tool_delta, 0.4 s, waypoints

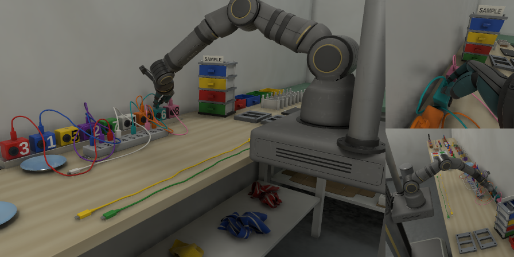R -128 244 1236, -50 76 42, 64 0 77, 3, tips 12 27 104, 14 45 104, 6 38 52. Base. Camera 326, 0 26 96, 100 0 0

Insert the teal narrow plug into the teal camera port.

R499500507500499500497t505529487i504478488m500500500
